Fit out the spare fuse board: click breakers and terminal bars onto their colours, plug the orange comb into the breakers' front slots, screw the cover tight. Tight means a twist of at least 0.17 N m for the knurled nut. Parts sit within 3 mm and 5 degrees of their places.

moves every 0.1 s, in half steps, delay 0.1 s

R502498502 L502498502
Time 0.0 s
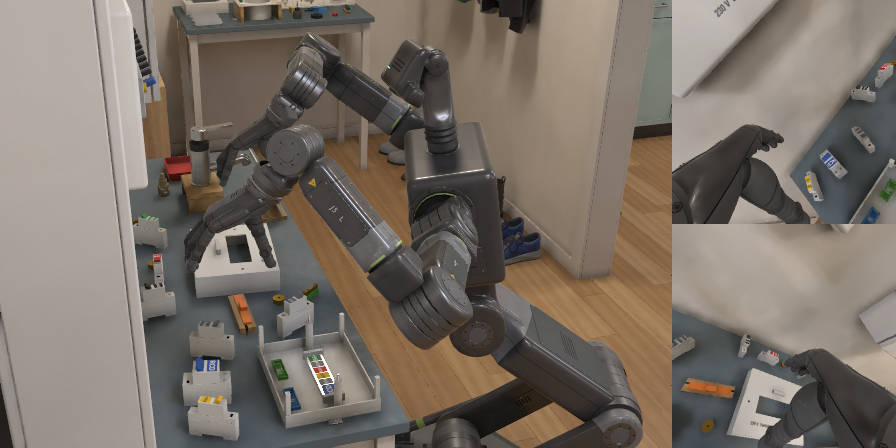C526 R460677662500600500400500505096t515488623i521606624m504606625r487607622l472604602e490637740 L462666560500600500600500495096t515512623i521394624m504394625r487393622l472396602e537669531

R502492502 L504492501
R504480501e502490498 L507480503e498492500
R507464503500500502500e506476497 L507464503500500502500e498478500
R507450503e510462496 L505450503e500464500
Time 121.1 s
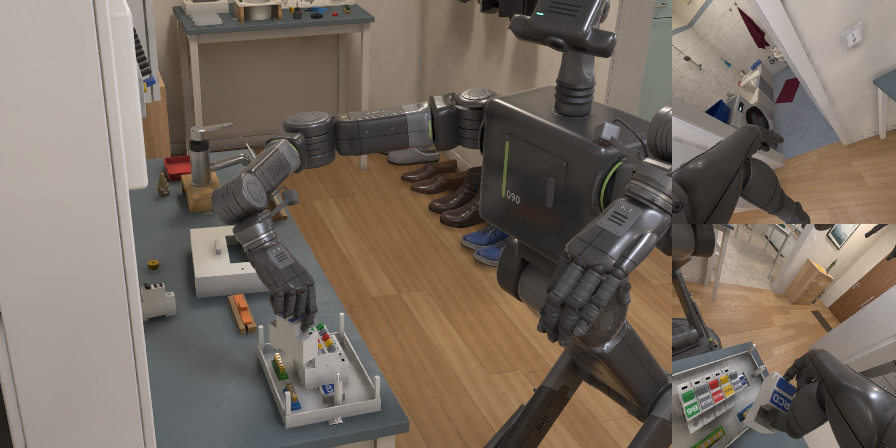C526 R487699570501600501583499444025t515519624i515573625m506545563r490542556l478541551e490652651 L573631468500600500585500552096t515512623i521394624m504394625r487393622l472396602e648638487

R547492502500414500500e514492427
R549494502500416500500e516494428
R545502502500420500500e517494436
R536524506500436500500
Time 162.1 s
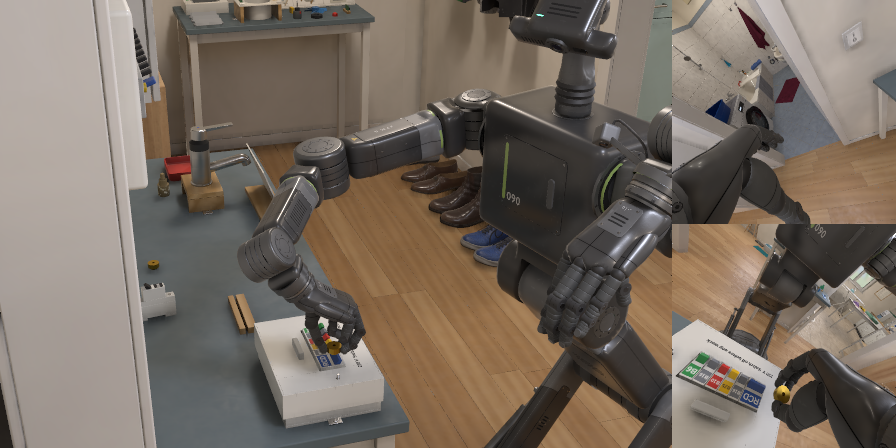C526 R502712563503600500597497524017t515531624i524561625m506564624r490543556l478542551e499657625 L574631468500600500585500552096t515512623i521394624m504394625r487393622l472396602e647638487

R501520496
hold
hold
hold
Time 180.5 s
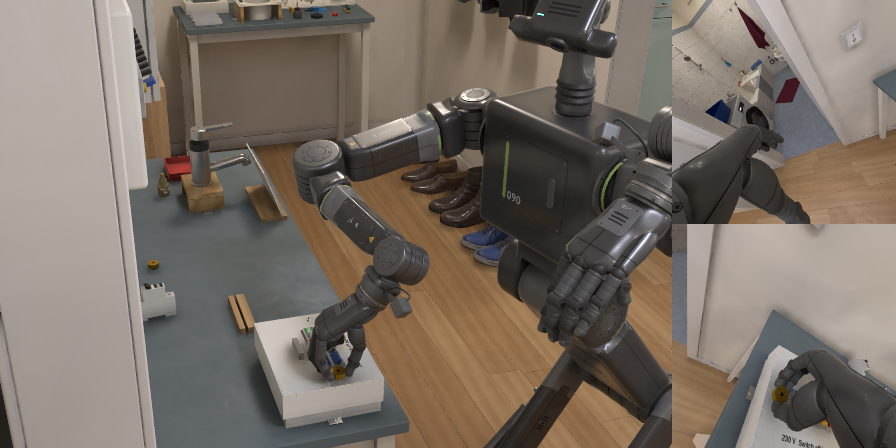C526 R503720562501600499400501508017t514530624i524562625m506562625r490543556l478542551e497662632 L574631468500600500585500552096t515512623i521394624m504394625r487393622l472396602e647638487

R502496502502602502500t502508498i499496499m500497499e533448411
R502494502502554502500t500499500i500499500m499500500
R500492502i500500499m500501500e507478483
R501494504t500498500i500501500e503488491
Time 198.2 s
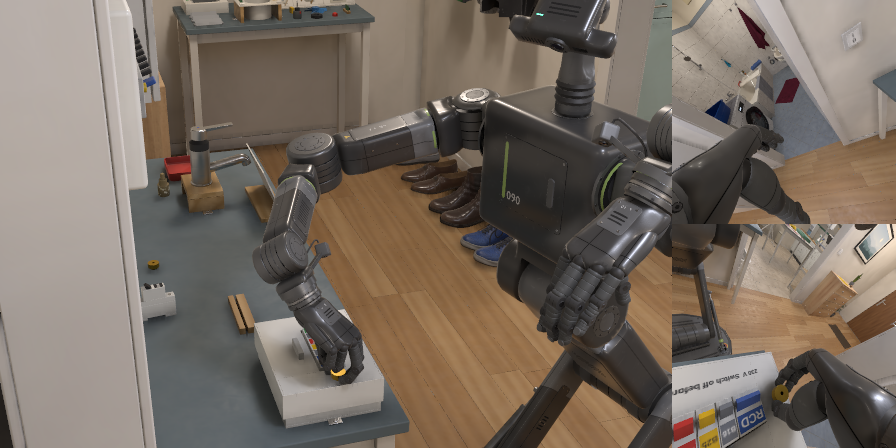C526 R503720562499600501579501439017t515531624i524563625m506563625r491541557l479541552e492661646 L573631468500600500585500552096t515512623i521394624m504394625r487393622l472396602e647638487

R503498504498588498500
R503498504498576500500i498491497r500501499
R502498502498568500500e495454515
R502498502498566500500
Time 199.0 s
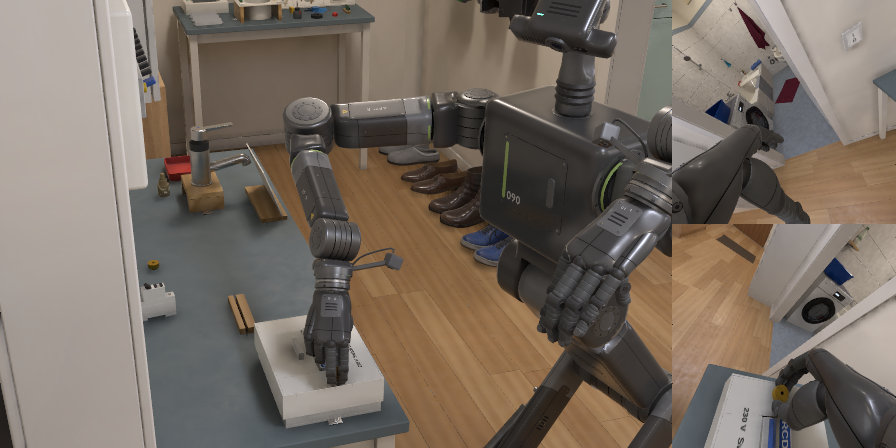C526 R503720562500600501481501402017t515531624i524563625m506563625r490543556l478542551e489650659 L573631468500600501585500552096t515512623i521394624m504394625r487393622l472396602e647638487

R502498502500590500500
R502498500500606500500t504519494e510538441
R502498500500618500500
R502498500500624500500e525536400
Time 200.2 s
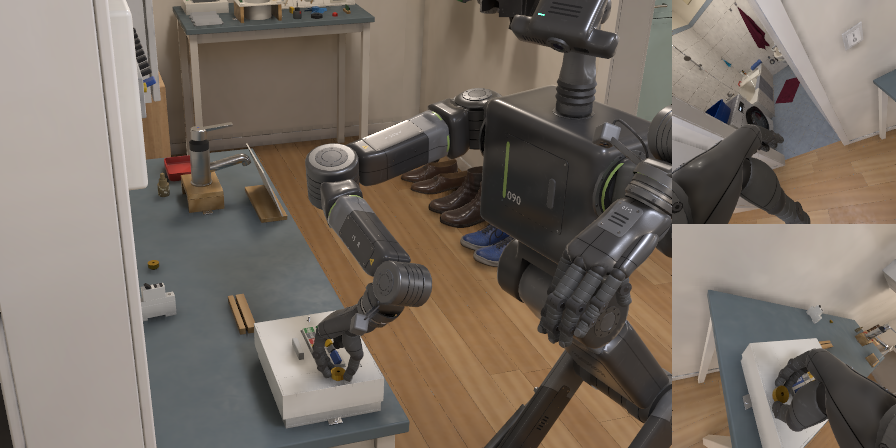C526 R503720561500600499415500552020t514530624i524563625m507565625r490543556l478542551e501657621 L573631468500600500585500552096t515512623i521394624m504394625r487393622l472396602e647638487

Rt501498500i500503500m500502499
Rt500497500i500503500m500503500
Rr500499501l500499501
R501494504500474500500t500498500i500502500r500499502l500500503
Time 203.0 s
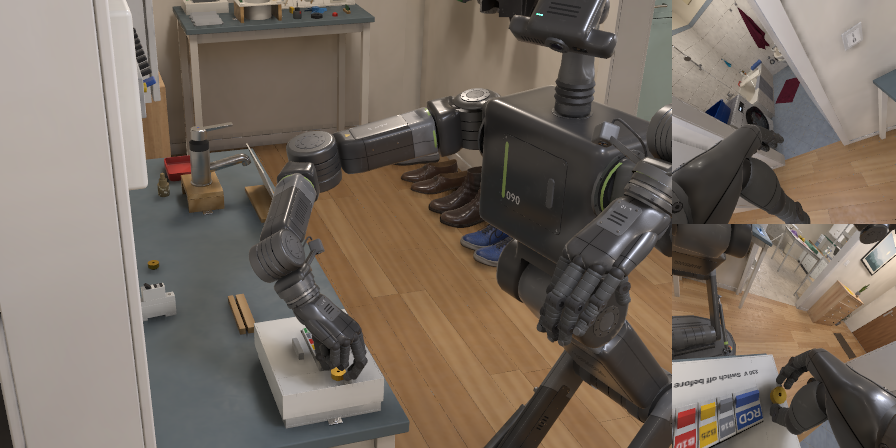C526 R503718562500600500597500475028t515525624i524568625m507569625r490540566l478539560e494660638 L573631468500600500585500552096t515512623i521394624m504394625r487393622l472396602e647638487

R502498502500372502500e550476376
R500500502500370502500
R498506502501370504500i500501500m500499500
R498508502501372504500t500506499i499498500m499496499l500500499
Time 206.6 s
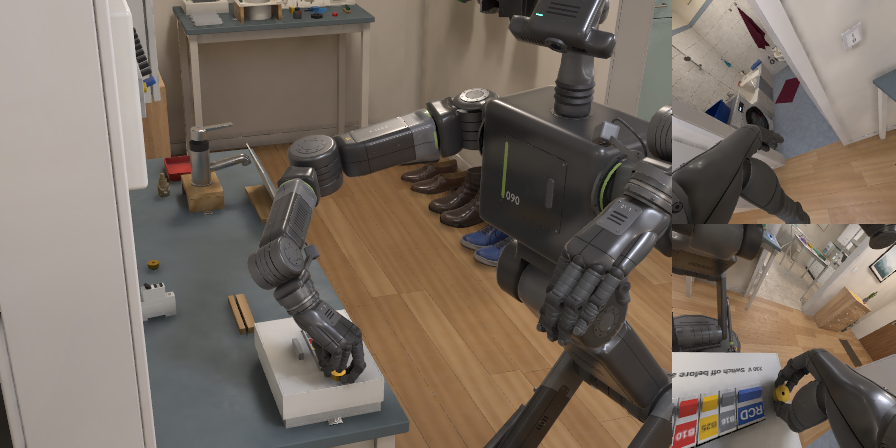C526 R503721562500600501590501457015t511532623i525561624m505562624r490542556l478542551e492660644 L573631468500600500585500552096t515512623i521394624m504394625r487393622l472396602e647638487

hold
R504496499500504500500
R504496499500516500500t512535483i496486495m501484493
R504496499498530500500
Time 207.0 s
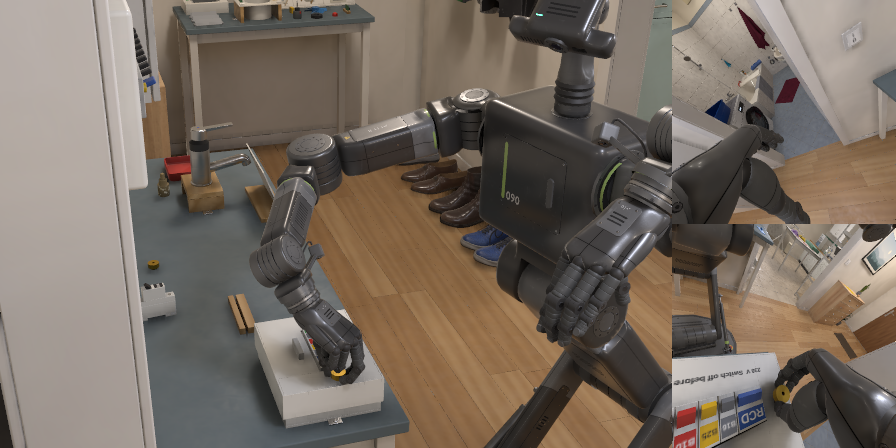C526 R503721562500600501588501452015t512532623i524561624m505562624r490542556l478542551e492660645 L573631468500600500585500552096t515512623i521394624m504394625r487393622l472396602e647638487

R504496501498538500500
R504496501500536498500
R504496501500524498500t513535483
hold
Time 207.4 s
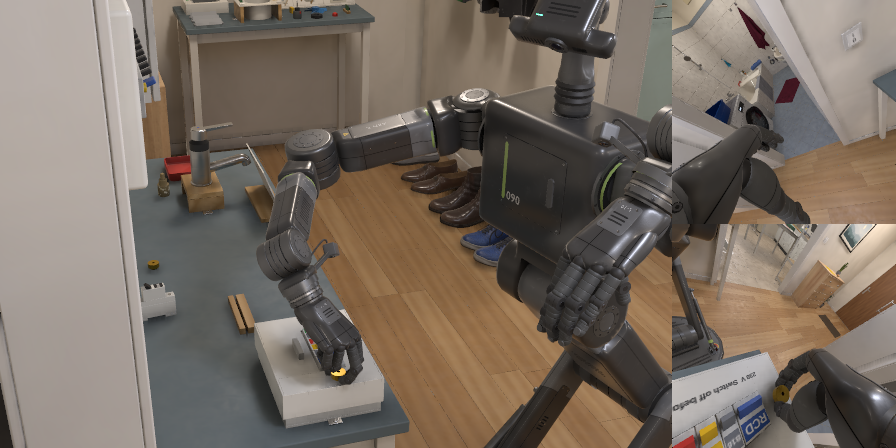C526 R503720562500600501576500435016t511532623i523562624m507563625r490542556l478542551e491660650 L573631468500600500585500552096t515512623i521394624m504394625r487393622l472396602e647638487

hold
hold
R504496499500516500500t515534484
R504498499500530500500
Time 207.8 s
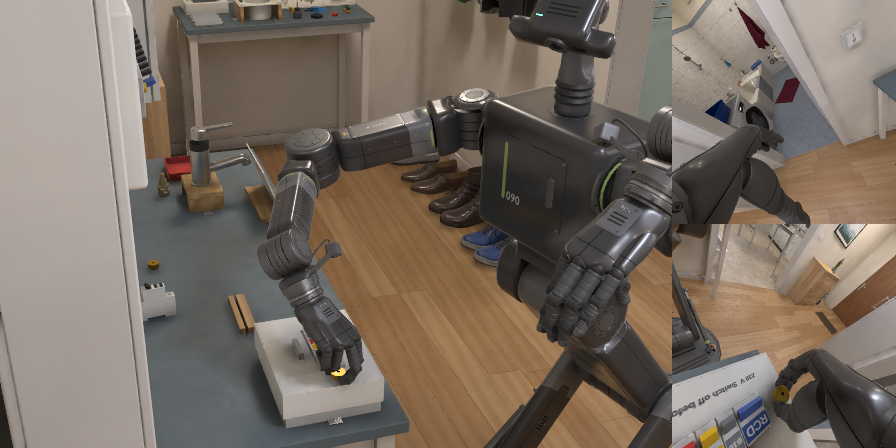C526 R503720562500600500575500434016t512531623i523562624m507563625r490542556l478542551e491660651 L573631468500600500585500552096t515512623i521394624m504394625r487393622l472396602e647638487

R504496501500536500500e494484525
R504496501498534500500
R504498499498524500500
hold
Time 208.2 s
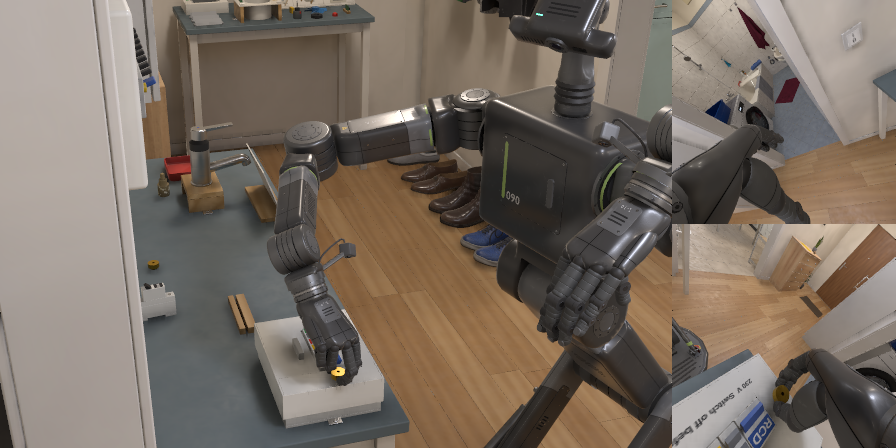C526 R503720562500600500558500419016t512531623i523562624m508563625r490542556l478542551e490658656 L573631468500600500585500552096t515512623i521394624m504394625r487393622l472396602e647638487

hold
Rt516534484m498485493
hold
R502496502t509518494i499493498m498492497
R503494504t499500500i500499500m501500500
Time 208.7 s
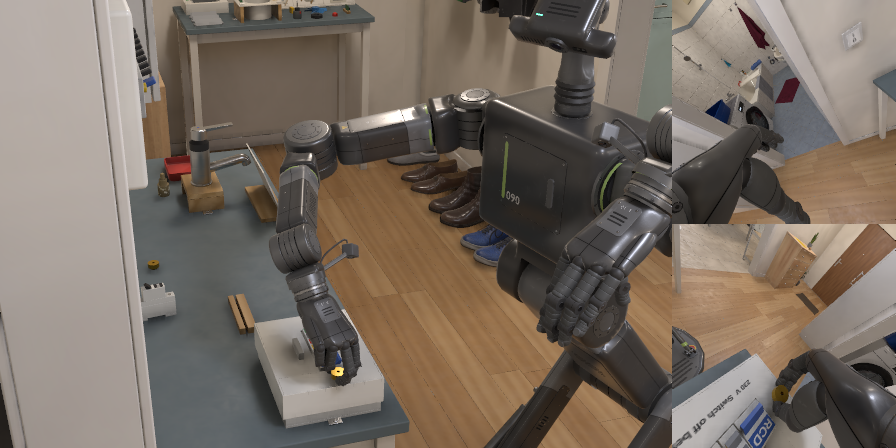C526 R503720561500600500557500418016t515531624i523563625m507560624r490542556l478542551e490658656 L573631468500600501585500552096t515512623i521394624m504394625r487393622l472396602e647638487

R505492505t498499500i500500499m501503501
R505492505t499499500i500501500m501504501
R498478511500504500500i500500499m500501500
R489456518500510500500t500500499i500501500m500501499
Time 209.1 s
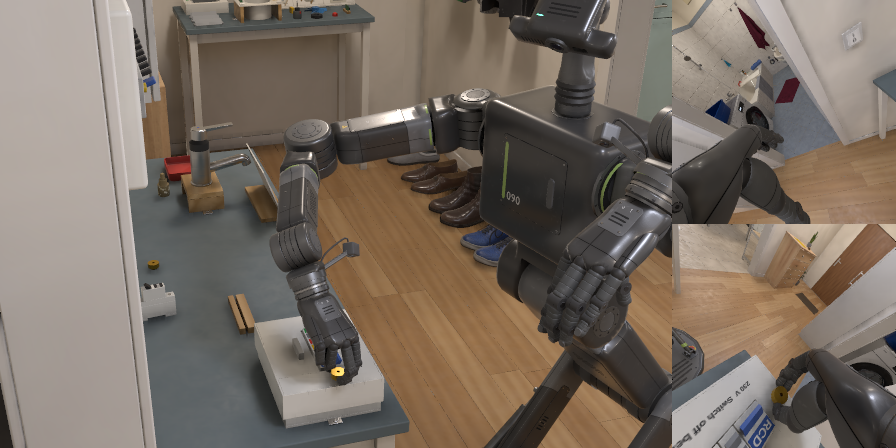C526 R503719562500600500556500417022t512528624i523564625m508565625r490542556l478542551e490657657 L574631468500600500585500552096t515512623i521394624m504394625r487393622l472396602e647638487

R468448540500522500500t501493499i500507500m500506499r500499502l500499501
R445460570500536500500t501492500i500509501m500508500r500499504l500498504e497464586
R425476594500550500500t502493501i500506501m499507501r500498507l501497504e504470607
R416488604500556500500t502497501r500499506l501498505e514476613
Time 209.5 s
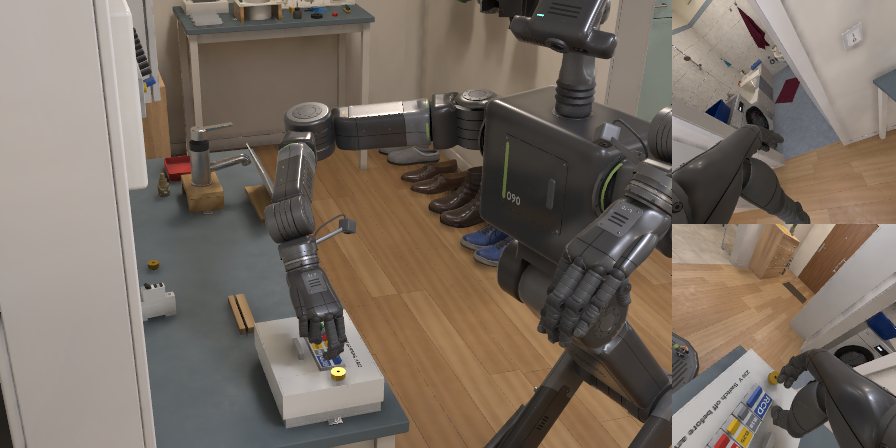C526 R494711574500600500536500407035t513522624i523572625m507572625r490541560l478540554e490651672 L573631468500600501585500552096t515512623i521394624m504394625r487393622l472396602e647638487

R413496608500558500500m499500500l500500503e521480610
R415500606500558500500r500500503l500500503
R415498606500558500500i500501500
R415498606500558500500r500500502
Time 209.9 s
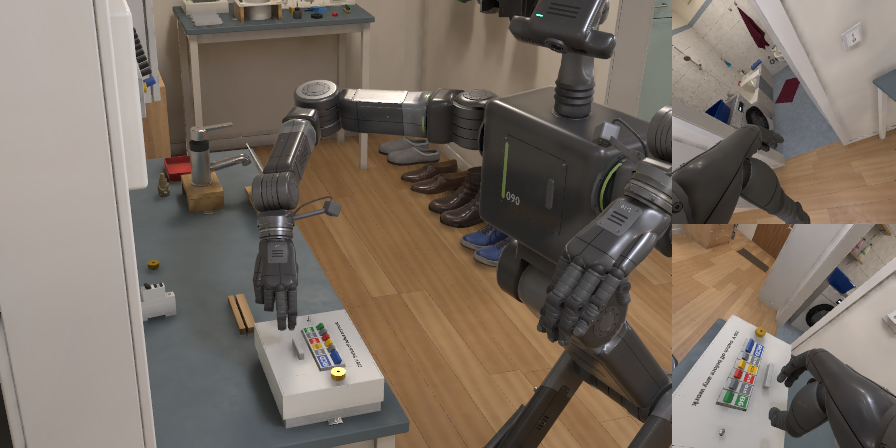C526 R476711596500600500495500400036t515521624i523572625m506572625r490540565l478539558e495648693 L574631468500600500585500552096t515512623i521394624m504394625r487393622l472396602e647638487

R415498606500558500500l501500502
R415500606502558500500t500501500r500500501e536490565
R413498606502558500500e534486557
R413498606500558500500
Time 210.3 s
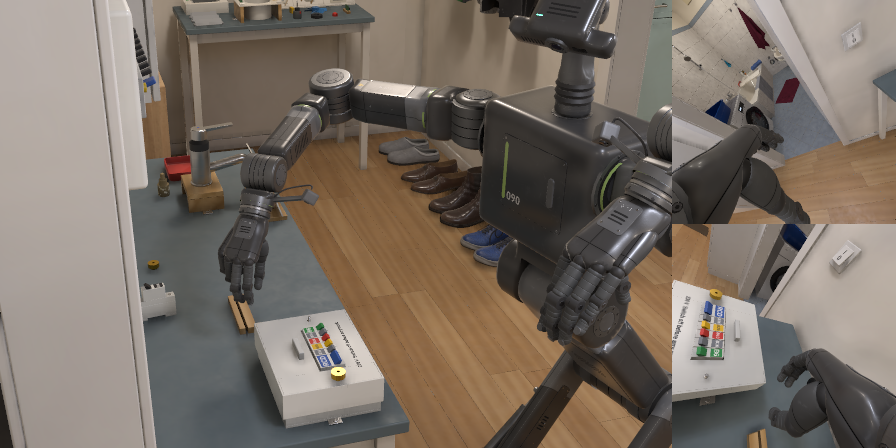C526 R459710617501600500456500410036t515521624i523573625m506572625r490540566l479539560e502646707 L574630468500600500585500552096t515512623i521394624m504394625r487393622l472396602e647638487

R415500606500558500500
R415498604500558502500
R415498604502558502500
R415500606502558500500
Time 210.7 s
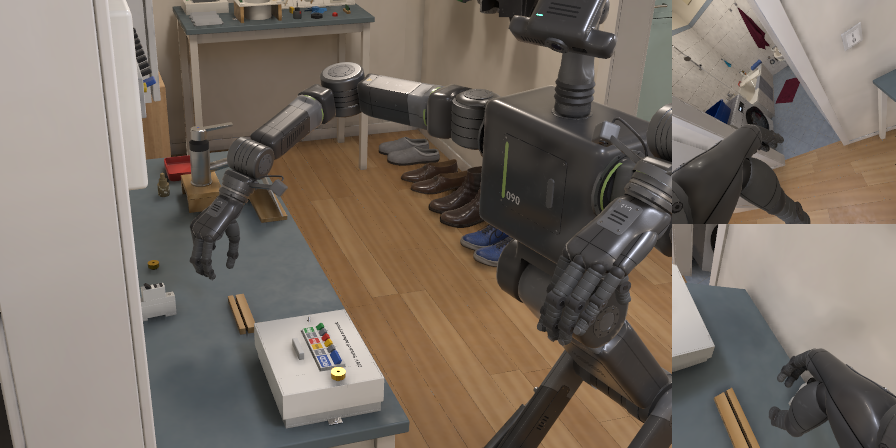C526 R443710636500600499427500432036t515522624i523573625m506572625r490540566l479539560e507646713 L574630468500600500585500552096t515512623i521394624m504394625r487393622l472396602e647638487

R415500604500558500500
R415498604500556502500e498494498
R415498604502558502500
R415496604502558502500
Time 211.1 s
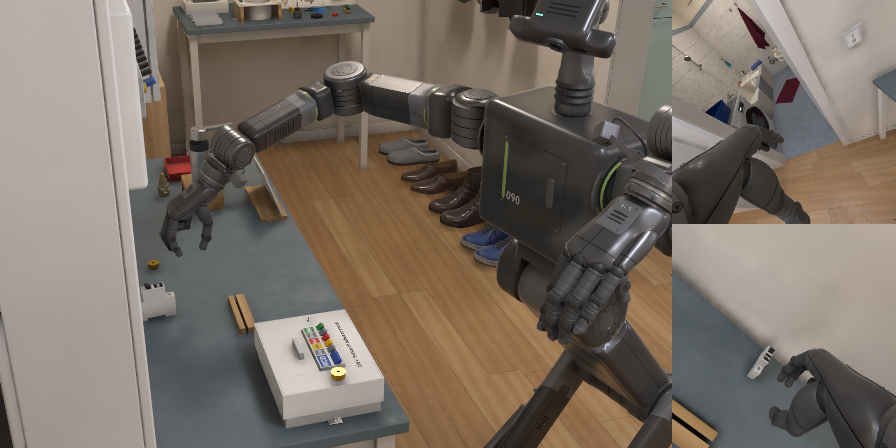C526 R426711658501600499406500467036t515522624i523573625m506572625r490540566l479539560e508646715 L573630469500600500585500552096t515512623i521394624m504394625r487393622l472396602e647638487

R416502604500558500500
R414504602500556500500
R423524593502552500500
R438554574502542502500
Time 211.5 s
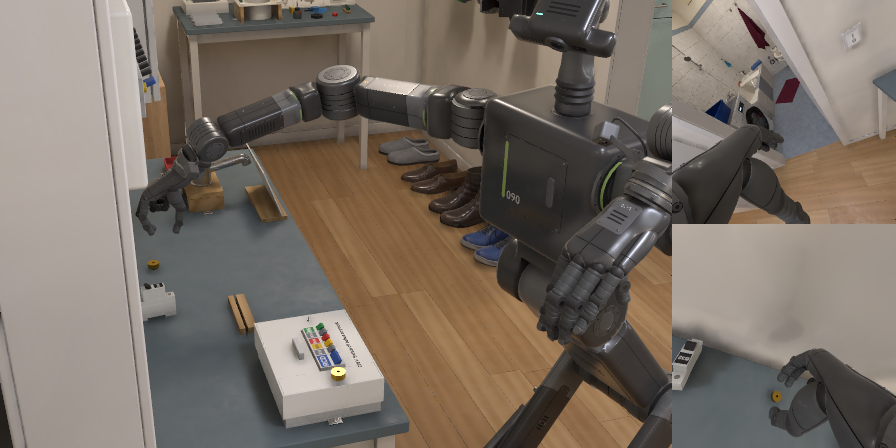C526 R407712681501600499401501511036t515522624i523573625m506572625r490540566l479539560e503647707 L573630469500600500585500552096t515512623i521394624m504394625r487393622l472396602e647638487

R458576548502528502500e472530444
R479576522502514502500
R493552505
R502524500
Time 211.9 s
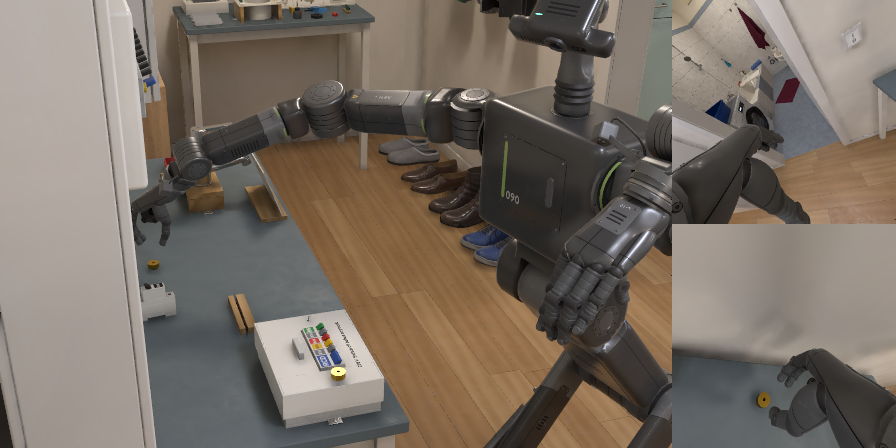C526 R401726688501600500403501524036t515522624i523573625m506572625r490540566l479539560e498654699 L573631468500600500585500552096t515512623i521394624m504394625r487393622l472396602e647638487

hold
hold
hold
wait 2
R500498498
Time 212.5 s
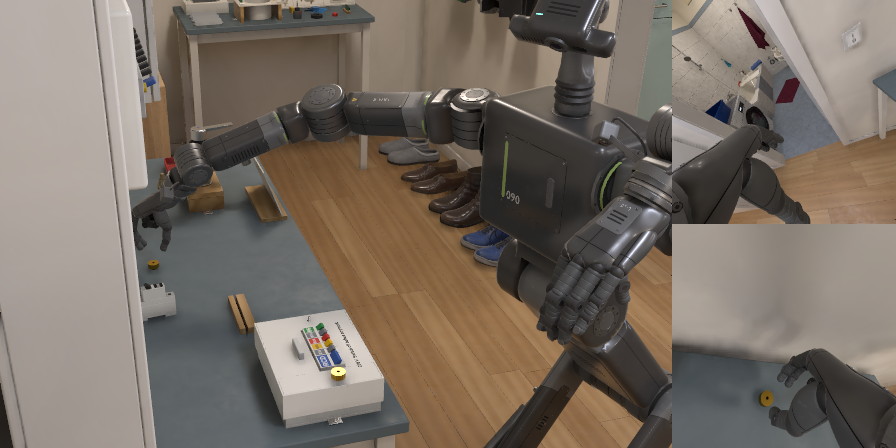C526 R401727688500600500403500524036t515522624i523573625m506572625r490540566l479539560e498654698 L573630469500600500585500552096t515512623i521394624m504394625r487393622l472396602e647638487

R502498498
hold
R502498500
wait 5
R500518500
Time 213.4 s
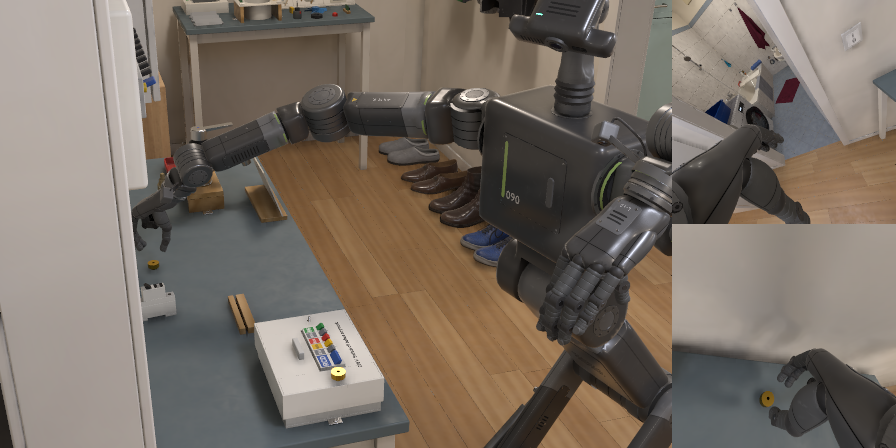C526 R401727687500600500403500524036t515522624i523573625m506572625r490540566l479539560e498654698 L573630469500600500585500552096t515512623i521394624m504394625r487393622l472396602e647638487

R500536500
R500544498
R500538498
R500530500
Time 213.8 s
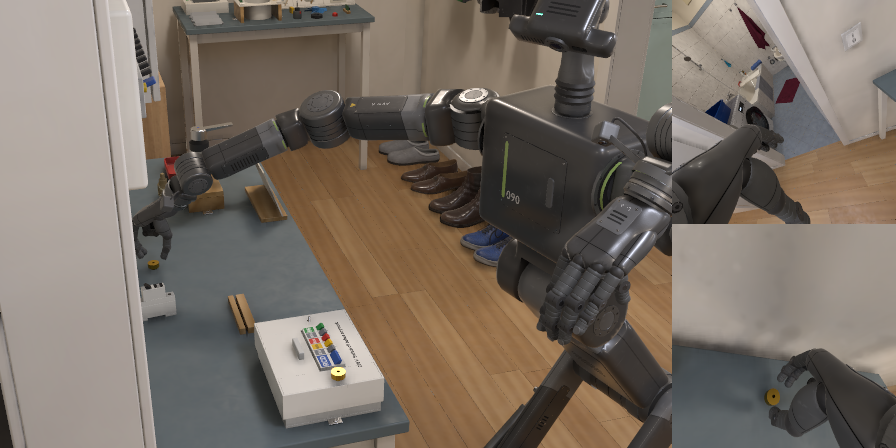C526 R401734687500600500403500524036t515522624i523573625m506572625r490540566l479539560e497658695 L573630469500600500585500552096t515512623i521394624m504394625r487393622l472396602e647638487

R500522502
R502512502
hold
hold
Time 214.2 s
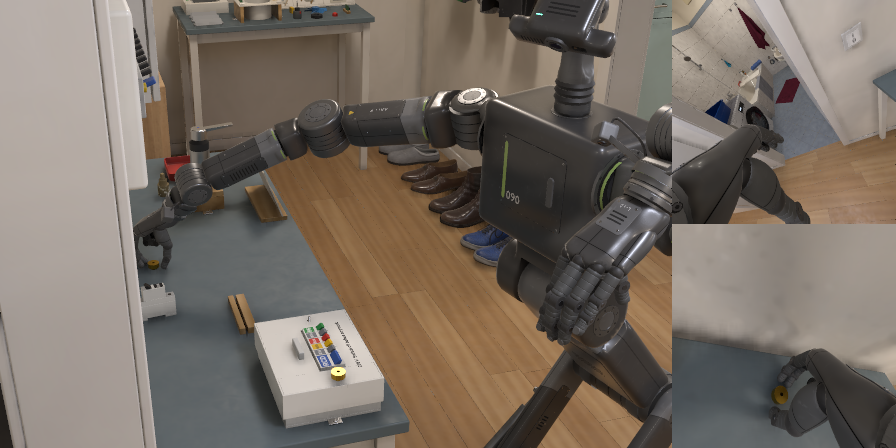C526 R401738687500600500403500524036t515522624i523573625m506572625r490540566l479539560e497661693 L573630468500600500585500552096t515512623i521394624m504394625r487393622l472396602e647638487

Rt500502500i501497500m500498500
Rt500505500i500495500m500495500
Ri500495500
Rt500504500i500494500m500495500
Rt500504500i500494500m500495500
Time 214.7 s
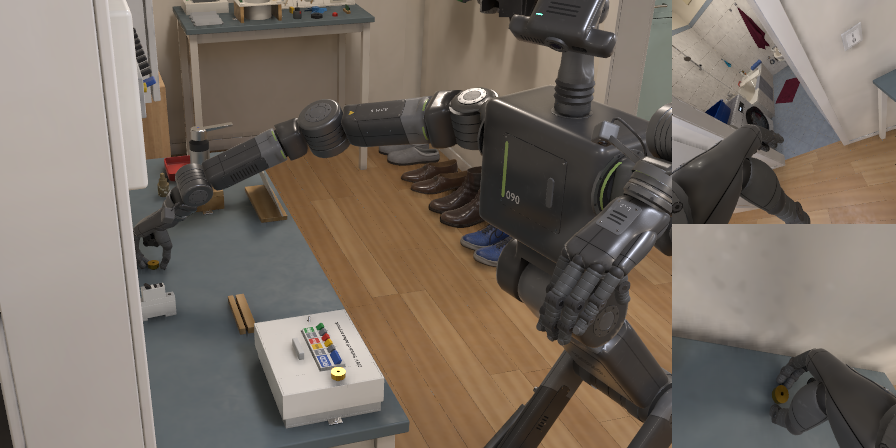C526 R401738687500600500403500524027t515526624i523568626m506568625r490540566l479539560e497661693 L573630469500600500585500552096t515512623i521394624m504394625r487393622l472396602e647638487

hold
Rt500504500m500497500
Rt500505499i500496499m500498499l500500499
Rt501514496i499493498m500494498r500500497l500500498
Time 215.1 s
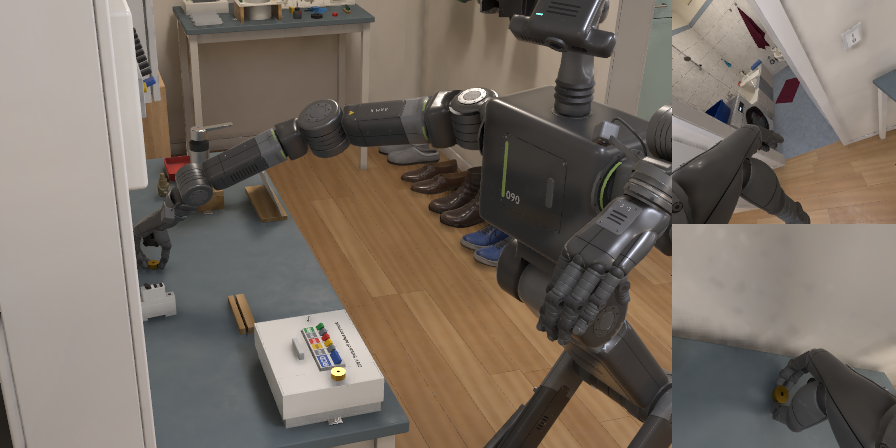C526 R401738687500600500403500524021t515528624i524564626m506564625r490540566l479539560e497661693 L573630469500600500585500552096t515512623i521394624m504394625r487393622l472396602e647638487

Rt502521493i498489496m499491496l500500497
R500496500r500500497
R500482500t502520493i498487496m499489496r500500497l501501497
R500466500m500490496r500500497
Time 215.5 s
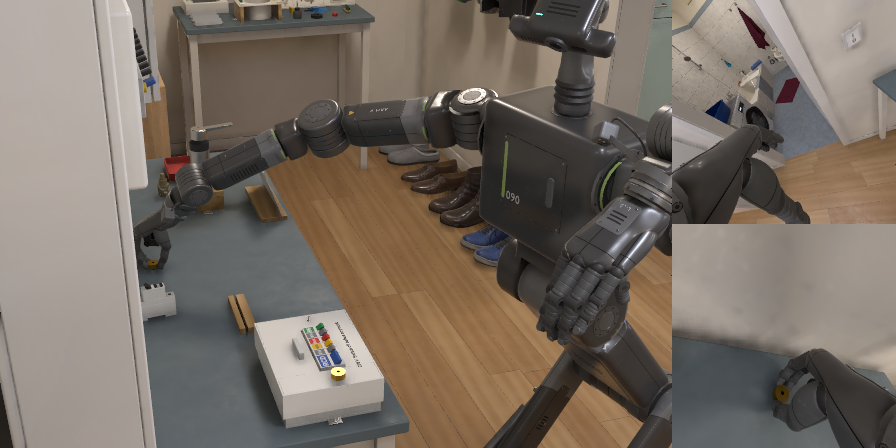C526 R401738687500600500403500524017t515531624i523563625m506563624r490540563l479539557e497660693 L573630469500600500585500552096t515512623i521394624m504394625r487393622l472396602e647638487

R502458500r500500497l501501498
R502462502t501521493r500500497l500500498
R502476500498500500500
Rr500501497l500500498
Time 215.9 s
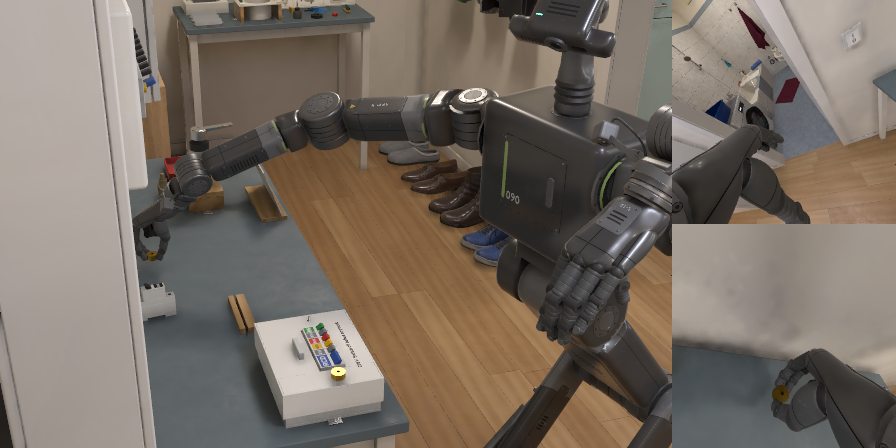C526 R401732687500600500403500524016t515531624i524562625m506562625r491540560l479540554e497657696 L573630469500600500585500552096t515512623i521394624m504394625r487393622l472396602e647638487

hold
hold
R503470493500492500500r499501499l500501499
R507442484500480500500e511464529
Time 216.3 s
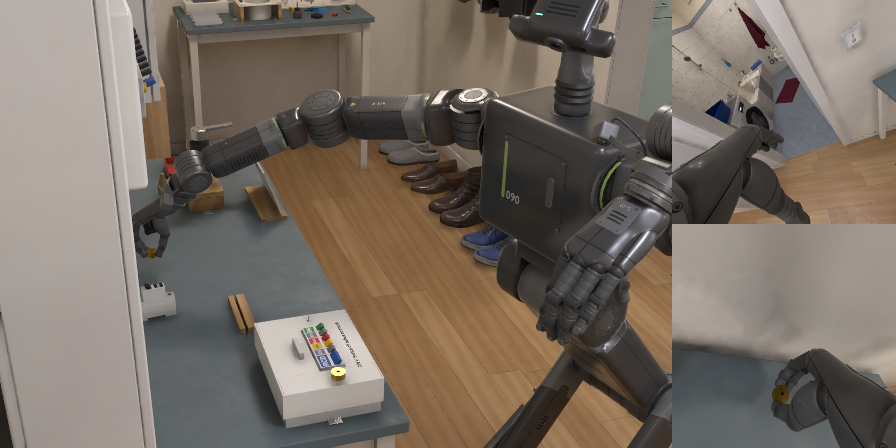C526 R401730687500600499402500522016t515531624i524562625m506562625r490541557l479540552e498656698 L573630469500600500585500552096t515512623i521394624m504394625r487393622l472396602e647638487

R518434462500456500500
R531450442500434500500r500501499l500501499
R536468427500420500500
R534480425500416500500
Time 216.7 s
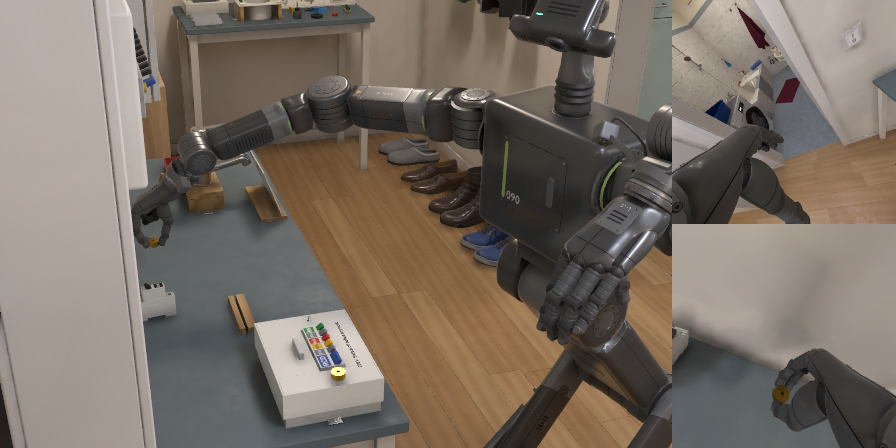C526 R406719677500600500402500482016t515531624i524562625m506562625r490542556l478542551e501651705 L573630469500600500585500552096t515512623i521394624m504394625r487393622l472396602e647638487

R533488423500414500500
R533488423500414500500
R537488422500414500500
R542488426500414500500
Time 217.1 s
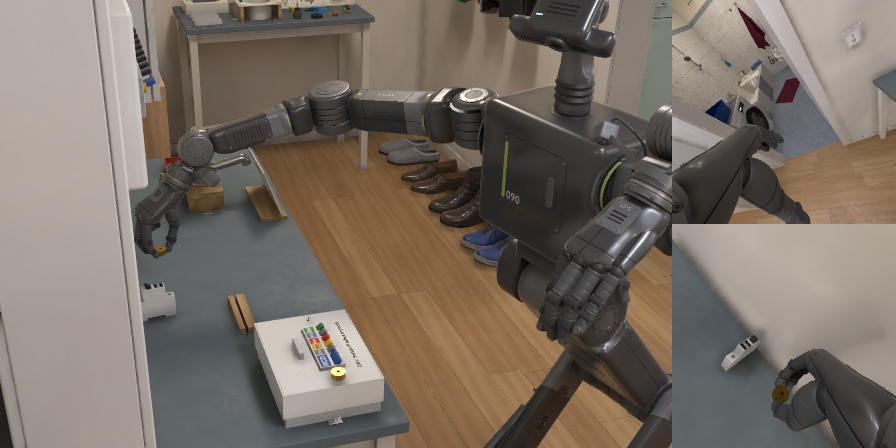C526 R412717661500600501429500430016t515531624i524562625m506562625r490542556l478542551e500654702 L573630469500600500585500552096t515512623i521394624m504394625r487393622l472396602e647638487

R547488429500414500500e481508459
R553490430500414498500e477504451
R559488431500416498500
R565488432500414500500
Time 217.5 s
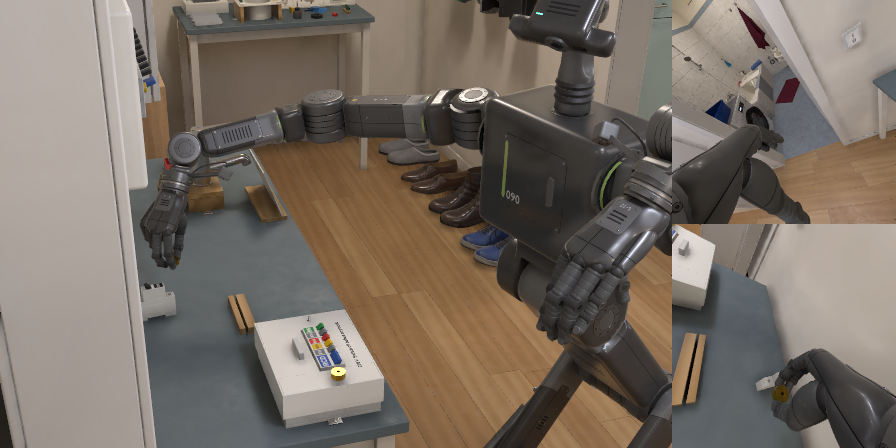C526 R423715646500600501480501402016t515531624i524562625m506562625r490542556l478542551e496655694 L573631468500600500585500552096t515512623i521394624m504394625r487393622l472396602e647638487

R572486435500414500500
R577488440500416498500
R585488441502416498500e488496464
R589488442502414500500e488492468
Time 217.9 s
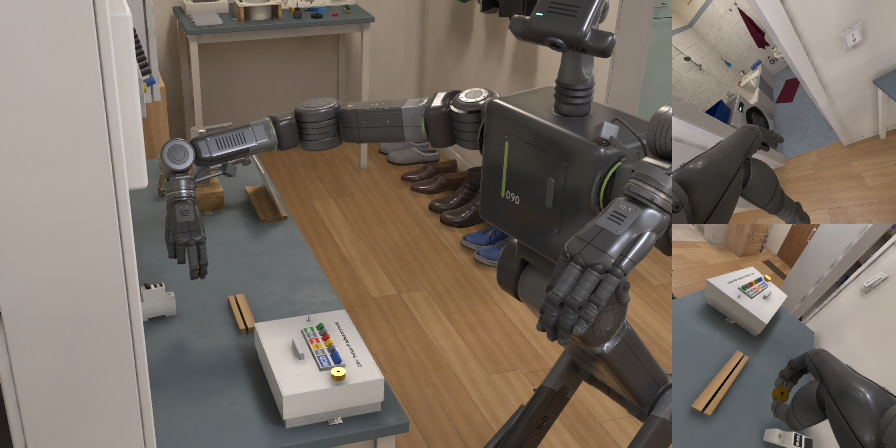C526 R438713633500600501539500408016t515531624i524562625m506562625r490542556l478542551e493656686 L573631468500600500585500552096t515512623i521394624m504394625r487393622l472396602e647638487

R598488442502414500500e491494473
R602488446500414498500e493498473
R609488449502414498500e493498473
R611488448502416498500e493498469
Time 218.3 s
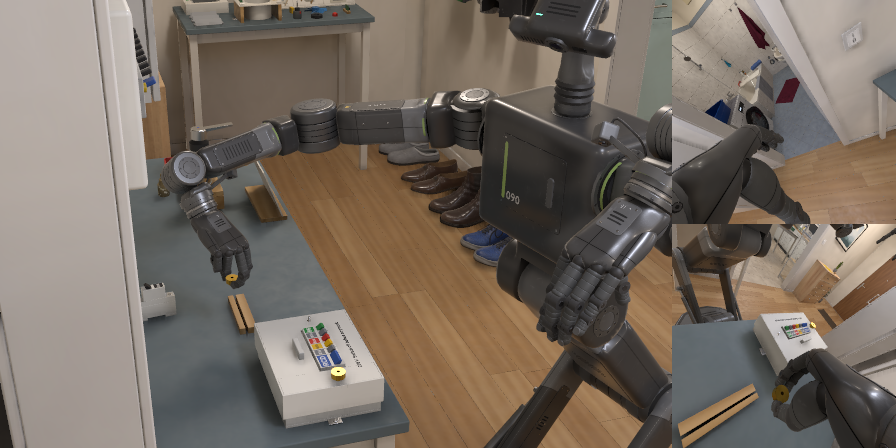C526 R458711622500600501585501447016t515531624i524562625m506562625r490542556l478542551e492655681 L573630468500600500585500552096t515512623i521394624m504394625r487393622l472396602e647638487

R611490448502416498500e491500461
R611490448500416498500e492500457
R606498453502420498500e493504450
R596506457502428498500e495508446
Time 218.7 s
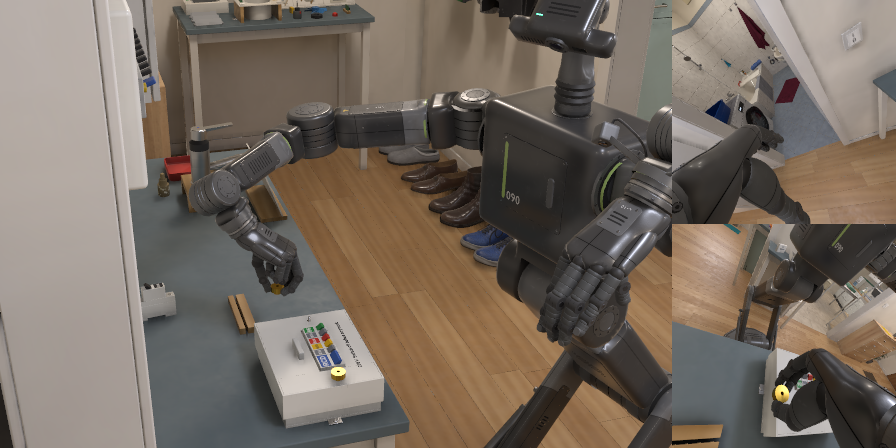C526 R480709611500600501600500503016t515531624i524562625m506562625r490542556l478542551e490655673 L573631468500600500585500552096t515512623i521394624m504394625r487393622l472396602e647638487

R568526470500448500500e499516458
R540538483500470498500e501518471
R515530495500488498500
hold
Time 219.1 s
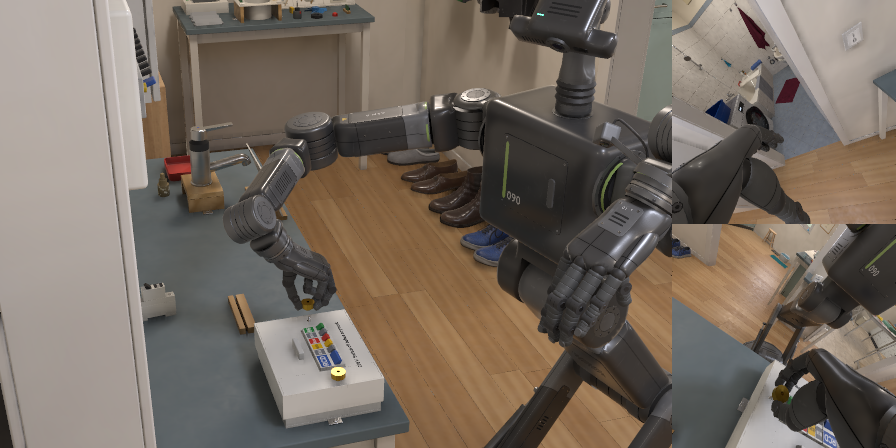C526 R490715606500600502596499528016t515531624i524562625m506562625r490542556l478542551e490657667 L574631468500600501585500552096t515512623i521394624m504394625r487393622l472396602e647638487

hold
R501498504
hold
hold
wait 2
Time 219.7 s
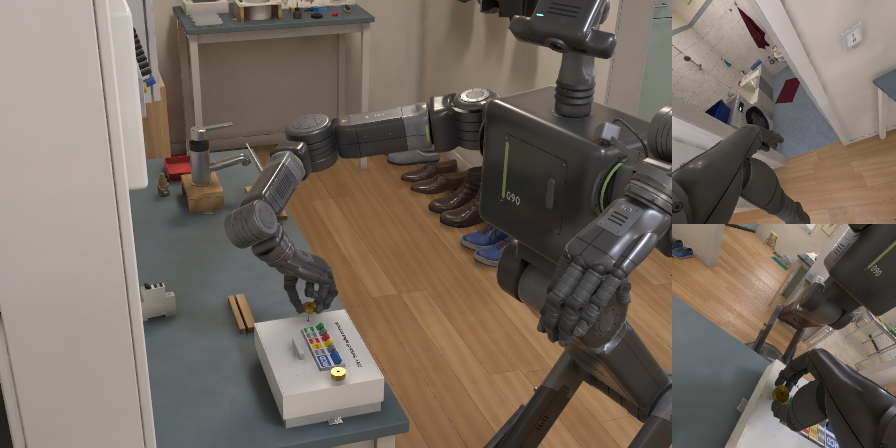C526 R490716606501600502596499529016t515531624i524562625m506562625r490542556l478542551e490658666 L574631468500600500585500552096t515512623i521394624m504394625r487393622l472396602e647638487

hold
hold
hold
R501498504
R499498506
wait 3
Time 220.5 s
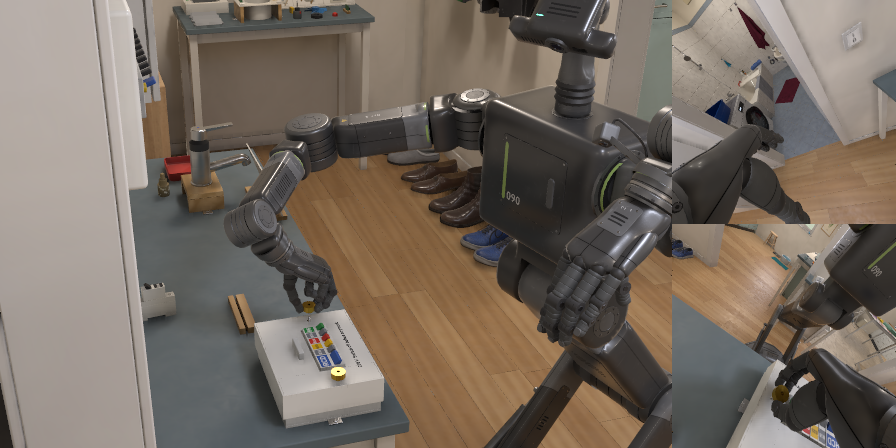C526 R490715607501600502596499528016t515531624i524562625m506562625r490542556l478542551e490658666 L574631468500600500585500552096t515512623i521394624m504394625r487393622l472396602e647638487

hold
Rt501521493m500492497r500501500
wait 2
R502508502498500500500
R502516502496500503500
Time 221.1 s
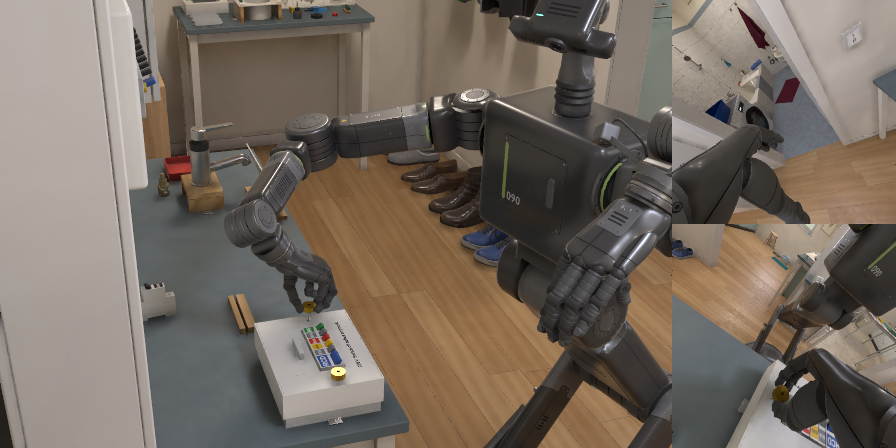C526 R490716607500600502596499528017t514531624i524562625m506562625r490543556l478542551e490658666 L574631468500600500585500552096t515512623i521394624m504394625r487393622l472396602e647638487

R500520502
R500518502498500500500
R500512502
hold
